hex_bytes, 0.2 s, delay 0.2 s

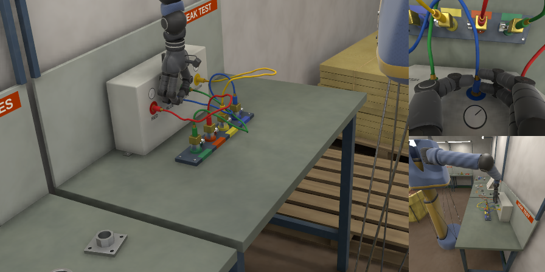R -134 719 1741, -4 100 4, -50 1 -87, 7, tips 0 -16 158, 15 11 160, -15 16 160. Base. Camera 852, -3 44 90, 100 7 0

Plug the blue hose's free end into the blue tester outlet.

7757FE7FB800800800FFF800800800800800800800800800800800800
